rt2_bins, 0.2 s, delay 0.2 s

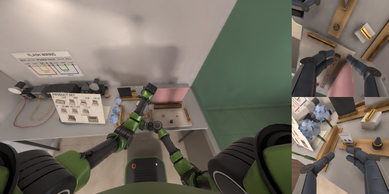R 467 74 875, 64 54 -54, 38 -84 -39, 27, tips 0 -23 145, 12 22 146, -12 22 146. L 603 -56 936, -6 -7 -100, 94 33 -8, 29, tips 0 24 146, 12 -22 146, -12 -22 146. Base. Camera 107 -5 1669, 60 -4 -80, -6 -100 0

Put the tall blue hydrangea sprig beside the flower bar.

0 121 142 127 125 108 146 196 128 128 128 128 128 128 128 128 128 128 128 128 128 128 128 197 128 128 128 128 128 128 128 128 128 128 128 128
